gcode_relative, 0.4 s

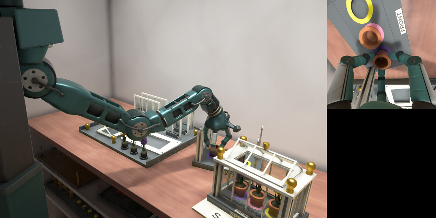R 475 -478 64, 8 0 -100, -46 89 -4, 41, tips 0 -28 152, 25 15 152, -26 15 152. Base. Camera -523 -533 573, 91 25 -34, 27 -96 2

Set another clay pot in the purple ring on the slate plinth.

G91 G1 X0.2 Y0.2 Z-4.8 A0.0 B0.0 C0.0 S26.4
